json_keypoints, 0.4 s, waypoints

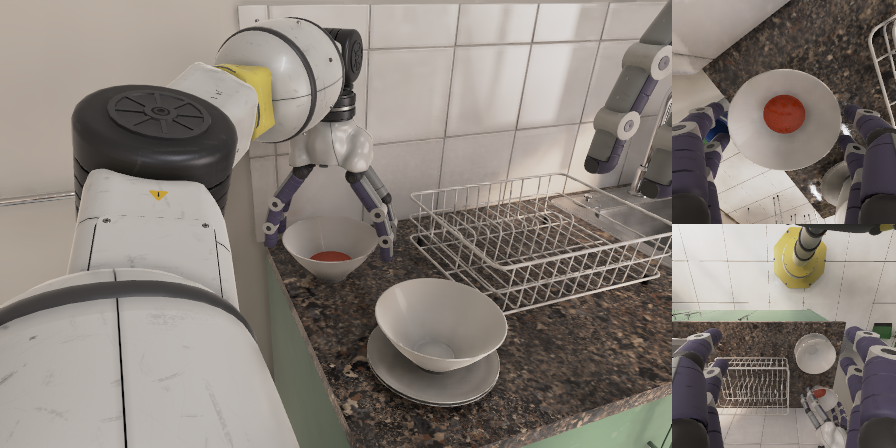R 449 -129 395, 0 0 -100, -11 99 0, 202, tips 29 -117 235, 29 116 235, -29 116 235, -29 -116 235. L 916 135 86, 0 0 -100, -45 -89 0, 202, tips 29 113 235, 29 -114 235, -29 -113 235, -29 114 235. Camera 126 330 531, 86 -22 -46, -25 -97 1
{"right": {"points": [449.2, -129.2, 515.1, 461.0, -239.3, 395.0, 437.2, -18.9, 395.2], "thumb": [29.5, -116.6, 234.7], "index": [29.5, 116.4, 234.7], "middle": [-29.5, 116.4, 234.7], "ring": [-29.5, -116.3, 234.7]}, "left": {"points": [915.7, 134.9, 205.9, 865.7, 36.3, 85.7, 965.7, 234.1, 86.1], "thumb": [29.4, 113.5, 234.6], "index": [29.5, -114.0, 234.9], "middle": [-29.5, -113.0, 235.1], "ring": [-29.5, 114.0, 235.1]}}

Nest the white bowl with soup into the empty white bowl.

{"right": {"points": [449.3, -129.2, 515.1, 461.1, -239.3, 395.0, 437.3, -18.9, 395.2]}, "left": {"points": [915.7, 135.1, 205.9, 872.0, 48.7, 85.8, 959.5, 221.8, 86.1], "thumb": [29.4, 99.1, 234.8], "index": [29.5, -98.3, 234.2], "middle": [-29.5, -97.4, 234.4], "ring": [-29.5, 98.3, 234.4]}}
